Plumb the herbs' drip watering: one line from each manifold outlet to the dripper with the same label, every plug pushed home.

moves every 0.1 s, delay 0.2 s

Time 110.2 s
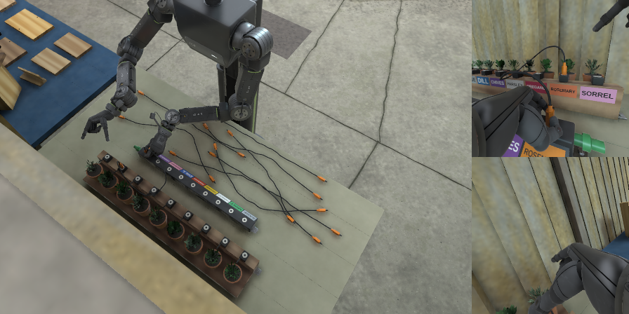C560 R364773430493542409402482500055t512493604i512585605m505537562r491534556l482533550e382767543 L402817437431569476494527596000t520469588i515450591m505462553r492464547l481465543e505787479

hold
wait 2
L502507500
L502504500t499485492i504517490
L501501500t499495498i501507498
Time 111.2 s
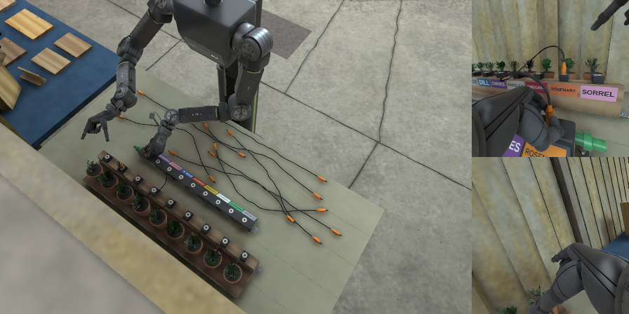C560 R364774430493542410402482500055t512493604i512585605m505537562r491534556l482533550e382767543 L402817437433570476494528596002t521471588i515449591m505462553r492464547l481465543e505787478

Rt500503500i500498500 L502498501t499506502i499495500m500500501r500501501l500500501
R501500504t500506498i500493496 L505493502t496509502i499493500m500501505r500501504l500500502
R500500507t500510493i500490491 L507486502t495507502m500502506r500501503l500501503
R498500511t500511488i500491489 L509475503t495504501m500501506r500501505l501502504
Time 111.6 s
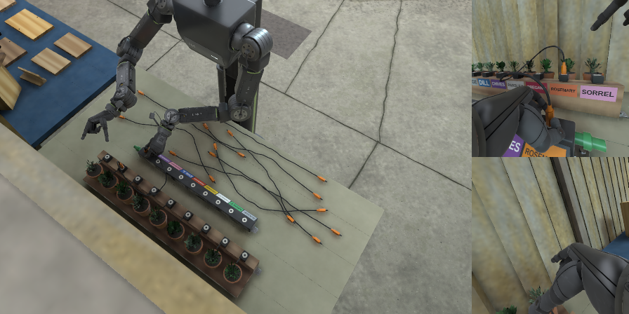C560 R364774430493542410402482500050t512497605i512581606m505537562r491534556l482533550e382767544 L402817437433570476494528596010t520476589i514444591m505463554r492465548l481465544e506787478

R497500515t500510488i500491488 L510465502m500500505r500501504l501501503
R495501519t501511491i501490493 L513455498r500501504e510500494
R494502523t501511496i501490496 L519449490r500500502l500500501e513499488
R494502525501499501500t501509498i501494499 L529452480500500498500m500500501r500500502l500500501e520498481
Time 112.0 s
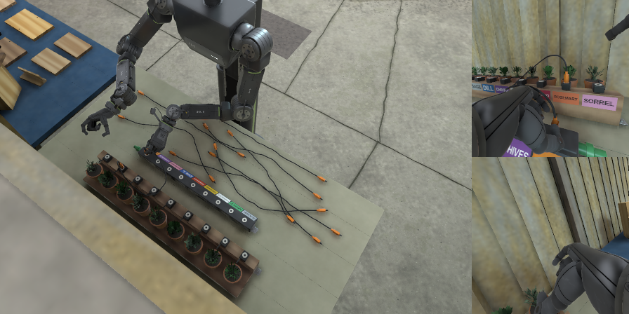C560 R362774434493542410402482500029t513510592i513567592m505537562r491534556l482533550e381767548 L405806438433570476494527596015t515480590i514441591m505464561r492466554l482467548e509788478

R493502526502499501500t501504500i501495500 L539459472499501496500l500500501e527497476
R493502527503499502500t500501500 L546468466499502494500l500500501e533495472
R493501526504498503500 L549474463498502492500e537492470
R493502526504498503500t500501500 L551479462499502491500e538488468
